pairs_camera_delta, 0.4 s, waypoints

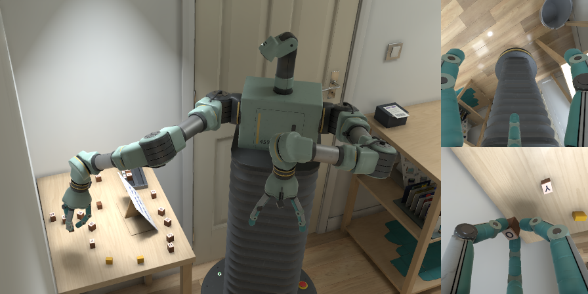R -504 263 1783, -26 86 44, 75 47 -47, 21, tips 0 -19 146, 15 8 147, -16 10 146. L 166 196 1513, -4 83 56, -93 18 -33, 142, tips 0 82 147, 71 -41 147, -71 -41 147. Base. Camera 1361, 4 -83 -56

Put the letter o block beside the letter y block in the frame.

R: position x=+23 y=-132 z=+72 rotation rx=-4.0 ry=+22.3 rz=+14.1 grip=-14 thumb thumb_x=+0 thumb_y=+5 thumb_z=-2 index index_x=+0 index_y=+0 index_z=+0 middle middle_x=+4 middle_y=-7 middle_z=-3 | L: position x=+0 y=+0 z=+0 | base forward=+0 left=+0 turn_left=+0.0
